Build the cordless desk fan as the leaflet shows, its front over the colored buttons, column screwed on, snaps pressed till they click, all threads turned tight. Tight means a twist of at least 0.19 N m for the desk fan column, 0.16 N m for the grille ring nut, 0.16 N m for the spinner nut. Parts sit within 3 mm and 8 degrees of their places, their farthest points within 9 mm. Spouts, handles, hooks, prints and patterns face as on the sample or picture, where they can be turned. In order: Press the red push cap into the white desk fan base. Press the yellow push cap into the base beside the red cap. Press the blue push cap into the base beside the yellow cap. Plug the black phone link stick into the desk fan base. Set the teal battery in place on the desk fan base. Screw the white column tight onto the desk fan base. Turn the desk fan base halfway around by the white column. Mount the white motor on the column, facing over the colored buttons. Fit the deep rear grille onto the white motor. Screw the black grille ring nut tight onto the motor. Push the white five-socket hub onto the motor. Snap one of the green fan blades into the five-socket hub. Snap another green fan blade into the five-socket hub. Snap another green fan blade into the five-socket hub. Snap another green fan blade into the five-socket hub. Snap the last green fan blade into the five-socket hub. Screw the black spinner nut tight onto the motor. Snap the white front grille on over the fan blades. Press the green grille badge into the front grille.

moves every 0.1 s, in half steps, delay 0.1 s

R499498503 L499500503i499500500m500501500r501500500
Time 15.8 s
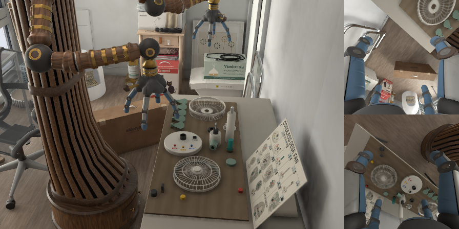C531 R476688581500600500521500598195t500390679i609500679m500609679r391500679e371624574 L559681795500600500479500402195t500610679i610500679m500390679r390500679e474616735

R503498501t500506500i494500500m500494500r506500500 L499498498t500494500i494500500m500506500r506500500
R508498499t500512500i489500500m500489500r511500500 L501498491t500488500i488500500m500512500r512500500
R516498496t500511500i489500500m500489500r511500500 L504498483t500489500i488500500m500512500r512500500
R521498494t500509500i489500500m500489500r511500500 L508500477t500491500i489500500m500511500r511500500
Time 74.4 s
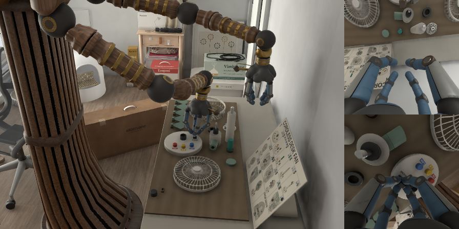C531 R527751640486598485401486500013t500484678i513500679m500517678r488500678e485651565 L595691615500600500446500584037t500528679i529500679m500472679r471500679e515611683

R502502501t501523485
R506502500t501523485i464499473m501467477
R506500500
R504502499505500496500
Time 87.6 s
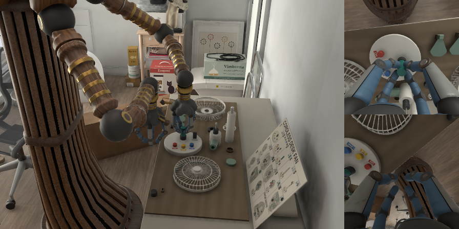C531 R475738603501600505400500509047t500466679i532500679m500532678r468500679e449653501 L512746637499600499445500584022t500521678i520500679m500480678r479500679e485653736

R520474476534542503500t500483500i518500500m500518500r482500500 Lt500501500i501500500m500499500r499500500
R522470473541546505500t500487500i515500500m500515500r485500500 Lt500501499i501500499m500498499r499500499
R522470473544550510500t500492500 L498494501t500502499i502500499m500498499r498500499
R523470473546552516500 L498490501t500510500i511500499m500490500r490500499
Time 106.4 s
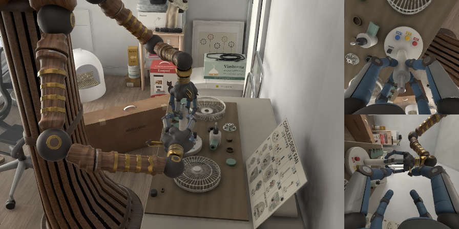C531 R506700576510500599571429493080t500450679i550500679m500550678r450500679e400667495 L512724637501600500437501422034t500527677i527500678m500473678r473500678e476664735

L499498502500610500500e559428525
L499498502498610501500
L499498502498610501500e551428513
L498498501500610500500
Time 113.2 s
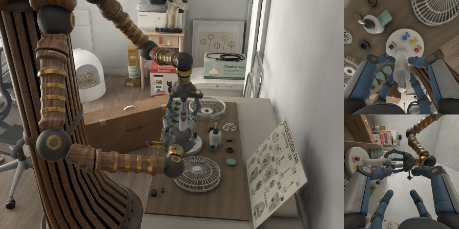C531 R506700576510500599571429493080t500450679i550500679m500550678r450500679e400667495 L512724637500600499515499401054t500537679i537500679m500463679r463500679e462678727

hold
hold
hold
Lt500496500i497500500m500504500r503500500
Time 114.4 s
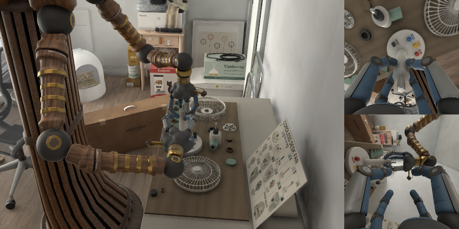C531 R506700576510500599571429493080t500450679i550500679m500550678r450500679e400667495 L512724637501600500523500403040t500529679i529500680m500470680r471501679e461679725

Lt500479490i475500486m500527486r523499487
Lt500471484i463500476m500538476r535499477
Lt500477488i470500482m501532482r528500483
L497498503500504500500t500475487i467500480m501535479r532500481
L497500505500526500500t500472484i463501476m501539475r535500477
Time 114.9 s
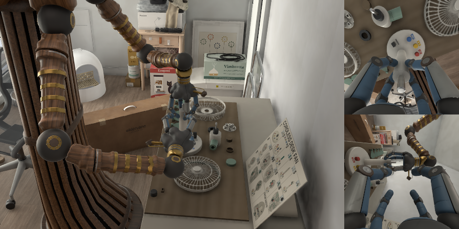C531 R506700576510500599571430493080t500450679i550500679m500550678r450500679e400667495 L512724637501600500523500403035t500526679i527500678m500472679r473500678e461679726

L499500504500554500500t500471483i462501475m501540474r537500476e534470524
L499500504500584500500t500470482i460501473m500542472r538500474
L499500504501604502500e563438538
L499500504501610502500e569428537
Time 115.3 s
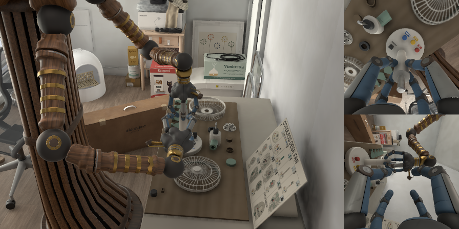C531 R506700576511500599571429493080t500450679i550500679m500550678r450500679e400667495 L512724637501600500476500403034t500526679i527500678m500472679r473500678e471670732

L499500504500612500500
L499500504500612500500e559428525
L501500504500612500500
L501500504500610500500e556428513
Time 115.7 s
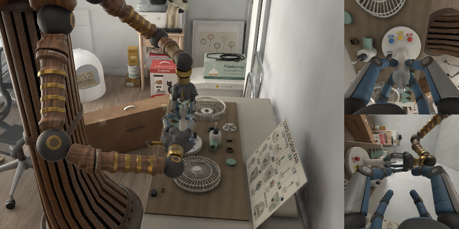C531 R506700576510500599570429493080t500450679i550500679m500550678r450500679e400667495 L511724637500600500412500453034t500526679i527500678m499472679r473500678e483655738

L501500504500608500500
L501500502500608500500e549430503
L501500502500606500500
L501500502499606498500e542434494
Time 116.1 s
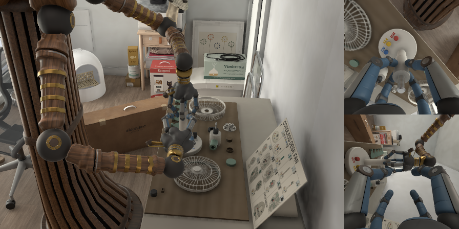C531 R506700576510500599571429493080t500450679i550500679m500550678r450500679e400667495 L511724637500600500409500541034t500526679i527500678m499472679r473500678e493640739

L501500502499608498500
L501500502500608500500
L500500500500606500500e535438486
L500500500499604498500
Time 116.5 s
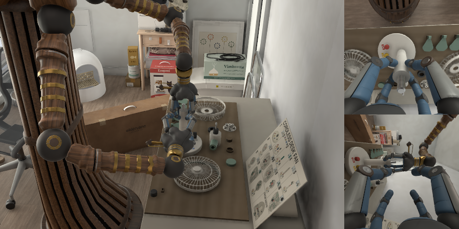C531 R506700576510500599571429493080t500450679i550500679m500550678r450500679e400667495 L512725637500600500457500590034t500526679i527500678m499472679r473500678e501626737

L498500501499604498500
L498500501500602500500e526446482
L498500501500602500500
L498500501498600501500m502542471e522448481
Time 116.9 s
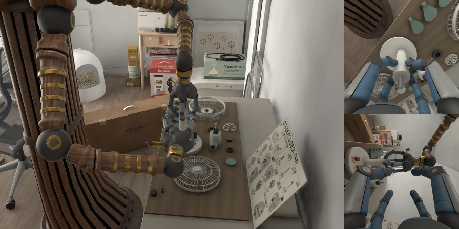C531 R506700576510500599571429493080t500450679i550500679m500550678r450500679e400667495 L512725638500600500542500591034t500526679i527500678m499472679r473500678e507615734

L498500501498600501500
L498500501499600498500
L496500501499602498500e518456474
L496500501498602501500
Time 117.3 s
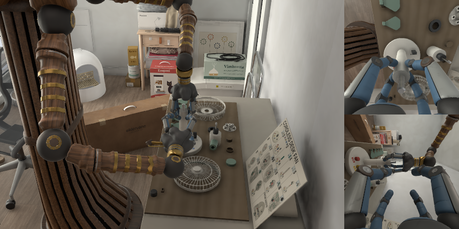C531 R506700576510500599571429493080t500450679i550500679m500550678r450500679e400667495 L512725637501600500593499537034t500526679i527500678m500472679r473500678e511604729

L496500501500600500500e514460475
L497500503500600500500
L497500503500602500500e511462474
L497500503498600501500
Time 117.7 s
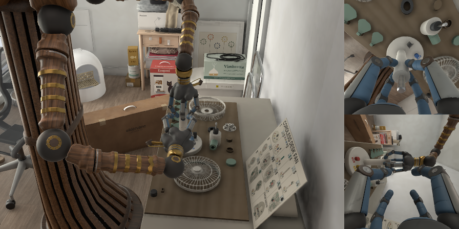C531 R506700576510500599571429493080t500450679i550500679m500550678r450500679e400667495 L512725637501600500596499471034t500526679i527500678m500472679r473500678e514595723

L497502503500600500500e510466468
L497506503500600500500
L497510503500600500500
L497510505500602500500e508476471
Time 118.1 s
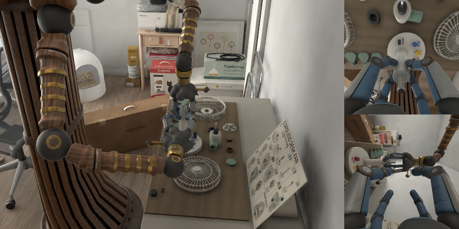C531 R506700576510500599570429493080t500450679i550500679m500550678r450500679e400666495 L512725637501600500550499413034t500526679i527500678m500472678r473500678e516588717

L499508504501592502500e507474465
L499508504501554502500e504492476
hold
L499508504500502500500
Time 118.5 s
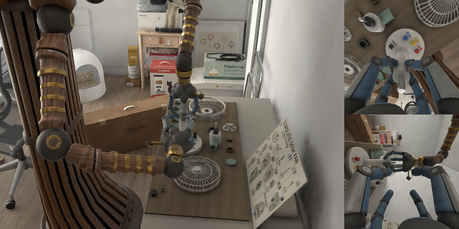C531 R506700576510500599571429493080t500450679i550500679m500550678r450500679e400667495 L512725637500600499498499400034t500526679i527500678m500472678r473500678e516583713

hold
Lt500479488i471501483m501531482r528501483
L499502504500502500500t500494497i491500496m500510496r509500496
L499498504500498500500t500501500i501500500m500499500r499500500
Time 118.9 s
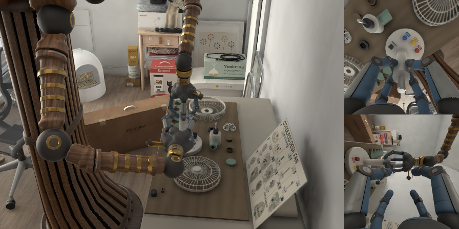C531 R506700576510500599571429493080t500450679i550500679m500550678r450500679e400667495 L512725637500600499497499400035t500527679i528500678m500472679r473501678e516583713

L499498502500474500500t500501500
L499500502500446500500t500501500i501500500m500498500r499499500
L499500502501424502500t500502499i502500499m500498499r499500499e497526518
L499498502500408500500t500507500i506499500m500494500r494500500
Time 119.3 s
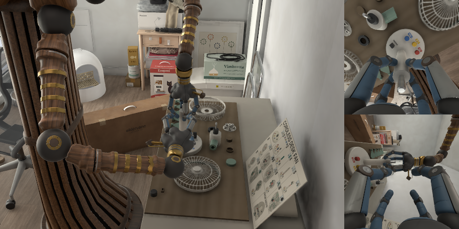C531 R506700576510500599571430493080t500450679i550500679m500550678r450500679e400667495 L512725637500600499532499405041t500530679i530501679m500469679r470499678e516586716

L499498502500402500500t500509499i509499500m500493500r491501500
L497500503500400500500t500506500i506500501m500495501e492540525
L497500503500398500500m500498500r497500501
L498498501500398500500e491538521
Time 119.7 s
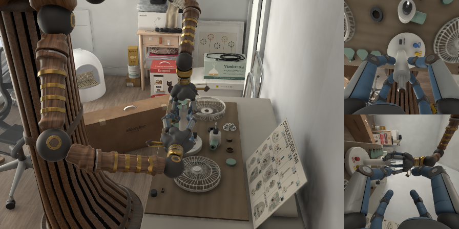C531 R506700576510500599571430493080t500450679i550500679m500550678r450500679e400667495 L512725637500600500583500445054t500537679i537500679m500463679r462500678e514594723

L499500502500400500500
L499500502500400500500r501500500
L497500503500398500500e488542522
L496500501500406500500
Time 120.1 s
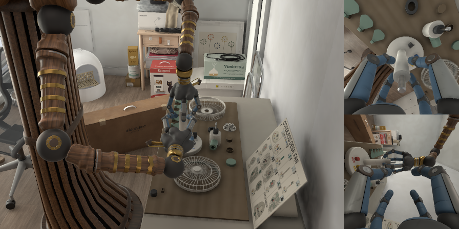C531 R506700576510500599571429493080t500450679i550500679m500550678r450500679e400667495 L512725637500600500598500518054t500537679i537500679m500463679r463500679e511603728

L498500501500442500500
hold
hold
hold
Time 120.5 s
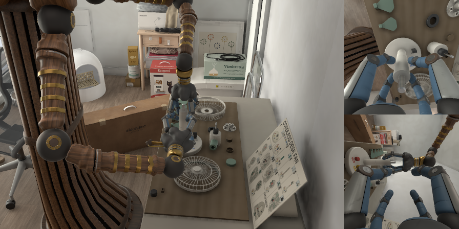C531 R506700576510500599571429493080t500450679i550500679m500550678r450500679e400667495 L512725637500600500586500552054t500537679i537500679m500463679r463500679e510606730

Lt500495500i494500500m500505500r505500500
hold
Lt500495500i494500500m500505500r505500500
Lt500495500i494500500m500505500r506500500
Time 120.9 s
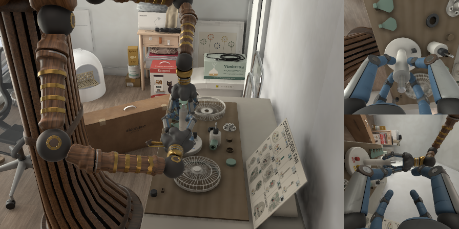C531 R506700576510500599571429493080t500450679i550500679m500550678r450500679e400667495 L512725637500600500586500551045t500532679i532500679m500468679r467500679e510606730

Lt500495500i494500500m500505500r506500500
Lt500495500i494500500m500505500r506500500
Lt500499500i498500499m500501500r502500499
Lt500489494i483500491m500516492r517500491
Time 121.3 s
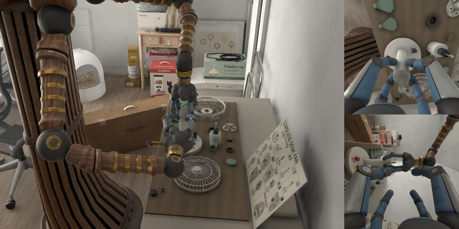C531 R506700576510500599571429493080t500450679i550500679m500550678r450500679e400667495 L512725637500600500586500551039t500529680i529500680m500471680r471500680e510606730

Lt500479488i468500480m500531481r532500481
Lt500471482i458500471m500541472r541500472
L499500502499512498500
L499504502499536498500t500473483
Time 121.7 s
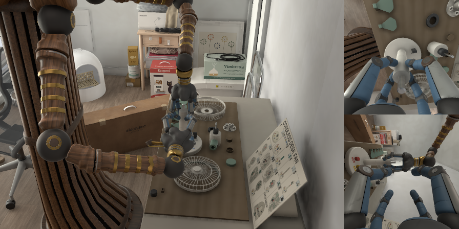C531 R506700576510500599571430493080t500450679i550500679m500550678r450500679e400667495 L512725637500600500588500548034t500527678i527500678m500473678r473500678e510606730

L499506502500562500500i460500473m500539474e511474480
L499506502500586500500
L499506502502592499500
L497506503502580499500e511472474
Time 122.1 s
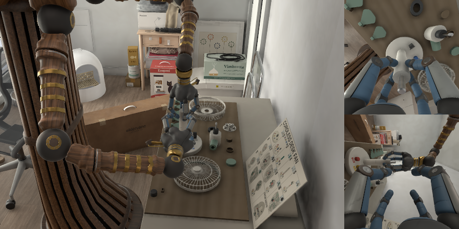C531 R506700576510500599570429493080t500450679i550500679m500550678r450500679e400667495 L512726637500600500600500493034t500527678i527500678m500473678r473500678e513599725

L497506503500566500500
L497506503500562500500
L497504503500562500500e508476477
L497504503500562500500
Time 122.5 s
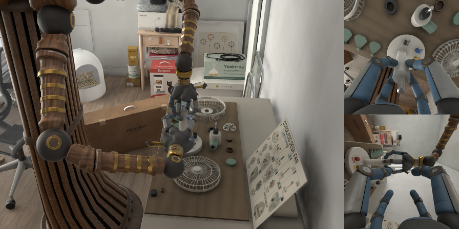C531 R506700576510500599571429493080t500450679i550500679m500550678r450500679e400667495 L512726637500600500582500443034t500527678i527499678m499473678r473500678e515593721

L497506503500550500500
L497504503500528500500
L497504503
Lt500474484i461503474m504539474r540498474
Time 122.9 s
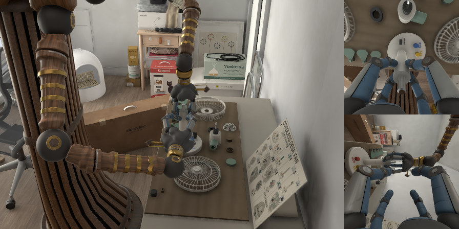C531 R506700576510500599571429493080t500450679i550500679m500550678r450500679e400667495 L512726637500600500571500429034t500527678i526498678m498473678r472501678e515591719

hold
L497504503500510500500
L497504503500528500500
L497504503499534498500
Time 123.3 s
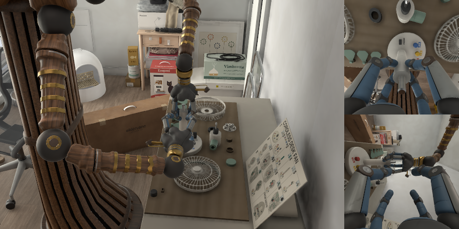C531 R506700576510500599571429493080t500450679i550500679m500550678r450500679e400667495 L512726637500600500562500421034t500527678i526499678m498473678r472501678e515590719

L497504503499522498500i461504474r540497473
L497504503500508500500
hold
hold
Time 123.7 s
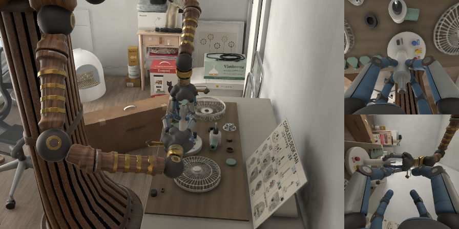C531 R506700576510500599571429493080t500450679i550500679m500550678r450500679e400667495 L512726637500600500557500418034t500527678i526499678m498473678r472501678e515589718

L497504503500522500500e503494482
L497504503500538500500i461505474m505539474r540496473
L496504501500530500500
L494504502i464509475m511539474r541492473
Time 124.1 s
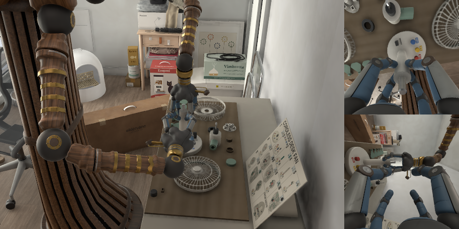C531 R506700576510500599571429493080t500450679i550500679m500550678r450500679e400667495 L512726637500600500544500410034t500526677i524496677m493473678r471504678e516587717

Lt499474484i464510475m513539473r542490472
hold
Lt499480489i472504483m506532481r533496481
L492498502t500493497i490503495m504511495r512497495
L492494502t500501500i501500500m500499500r500500501
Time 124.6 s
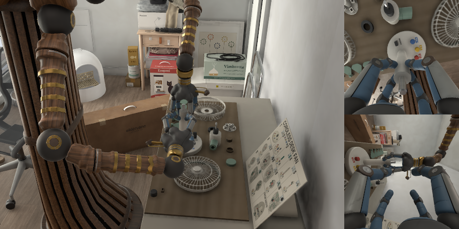C531 R506700576510500599571429493080t500450679i550500679m500550678r450500679e400667495 L512725638500600500544500410035t500527678i524496678m493473678r470505679e516587717

L494494500501510498500t500501500i501500500r499500500
L494496500501512498500t500501500i501500500m500498500r499499500
L494498502500508500500t500501499i501501499m500499499r498499499
L497498503t500505499i506502499m502495500r495499500
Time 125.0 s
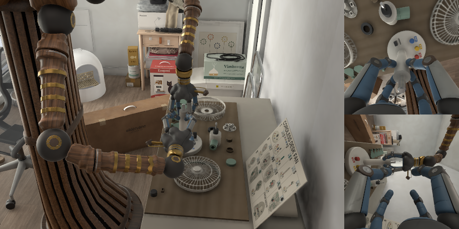C531 R506700576510500599570429493080t500450679i550500679m500550678r450500679e400667495 L512725637500600500538500408040t500530678i529495679m493470678r468504679e516586716

Lt500508500i509504499m504494501r495498500
Li510505500m505494501r496497500
Lt500499501i499504501m505502501r503496500
Li498502501r505498500
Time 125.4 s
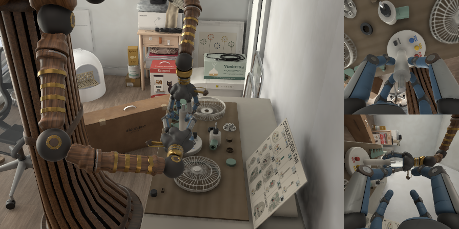C531 R506700576510500599571429493080t500450679i550500679m500550678r450500679e400667495 L512725637500600500538500408052t500537678i537500678m498465679r465501679e516586716

Lm502505500r505499500
Lt500495500i495500500m501505500r505500500
Lt500495500m501505500r505500500
Lt500495500i495500500m500505500r505500500
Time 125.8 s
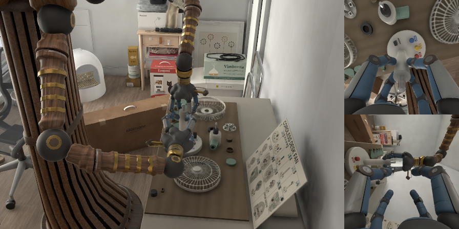C531 R506700576510500599571429493080t500450679i550500679m500550678r450500679e400667495 L512725637500600500538500408040t500530679i531500679m500471679r470500679e516586716

Lt500500501i495500500m500501500r500500499
Lt500501500i495500500r499500499
Lt500492497i491500496m500511495r512500495
Lt500480489i475500485m500529484r530500485
L496498501t500474485i467500478m500537477r538500477
L498490501i468500479m500535478r536500478
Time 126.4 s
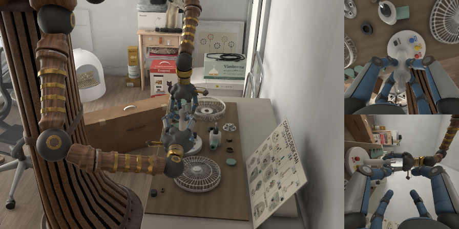C531 R506700576510500599571430493080t500450679i550500679m500550678r450500679e400667495 L512725637500600500538500408035t500528678i527500678m500473679r472500679e516586716

L498480501500498500500t500475485i466499478m500537476r537500477
L494474502499484498500t500472483i462499474m499541472r541500473
L490472501499466498500t500469480i458499470m500544468r545500468
L487478499499454498500t500467479i456499468m499546466r547500466e497502513
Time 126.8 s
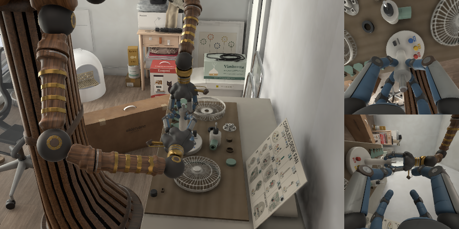C531 R506700576510500599571430493080t500450679i550500679m500550678r450500679e399667495 L511723638500600501553501415034t500528678i526501678m500474678r472501679e516586717

L487484497498446499500m500545466r547499465e497508513
L484486496498440501500e496516516
Re509500502 L485476498498436501500e495518518
Re507500502 L486476496498430499500e495522518
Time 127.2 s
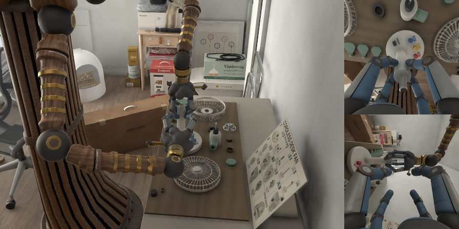C531 R506700576511500599571430493080t500450679i550500679m500550678r450500679e399667495 L508722637500600501582501443034t500528678i526501678m500474678r473500679e515589720

L485482492498426499500e495522518
L487488489498424499500e495528512
L488488487498422499500e494532514
L490488486497418497500e493534512
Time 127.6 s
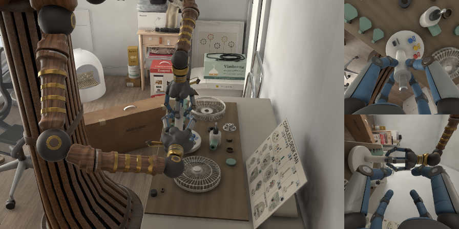C531 R506700576510500599571429493080t500450679i550500679m500550678r450500679e399667495 L506721634499600500600501505034t500528678i526501678m500474678r473500679e514596723

L492490486499416496500e494536508
L496488485499416498500e492544502
L498488484499418498500e492540502
L502488485499420498500e492538500
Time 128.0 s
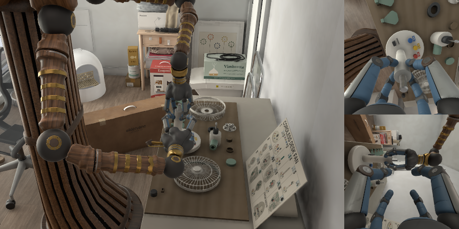C531 R506700576510500599571430493080t500450679i550500679m500550678r450500679e399667495 L505721630499600500582500557034t500528678i526501678m500474678r473501679e512606724

L504488484499420498500e492538500
L505488488499422498500e493534496
L506488490499424496500e493530496
L508488492499428498500e493528496
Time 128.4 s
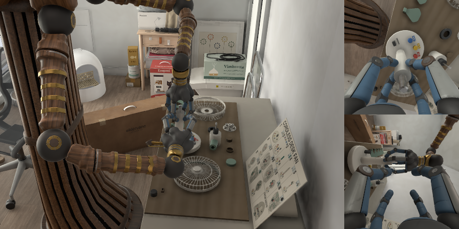C531 R506700576510500599571430493080t500450679i550500679m500550678r450500679e399667495 L507721627499600500536500593034t500528678i526501678m500474678r473500679e510614725

L510486493501434498500e493530496
L509486495501438498500e493528496
L507488496499444498500e493522498
L508488498499452498500e495516495
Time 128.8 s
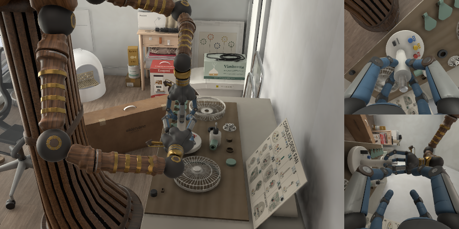C531 R506700576510500599571430493080t500450679i550500679m500550678r450500679e399667495 L510721625500600499489501599034t500528678i526501678m500474678r473500679e508621726

L506488500502460499500e496514495
L502496501502476499500e498512492
L499506502e499508490
L496510499e502506485
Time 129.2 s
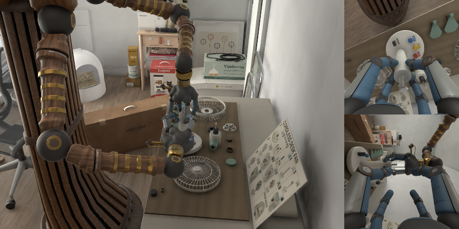C531 R506700576510500599571430493080t500450679i550500679m500550678r450500679e399667495 L511723625500600499470501595034t500528678i526501678m500474678r473501679e506625726

L495508495e503506482
L498502499e503502487
L499498504e502500493
Le501498498
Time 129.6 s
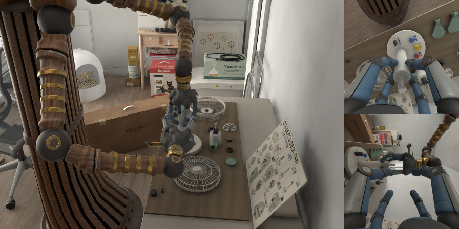C531 R506700576511500599570429493080t500450679i550500679m500550678r450500679e399667495 L510725623500600500470500595034t500527678i527500678m500474678r473500678e506626724

hold
L500506508t500475485i465500477m500537476r537500476
Lt500491496i487500494m500514494r514500494
L501502510t500501500i500500501m500500501r500500501
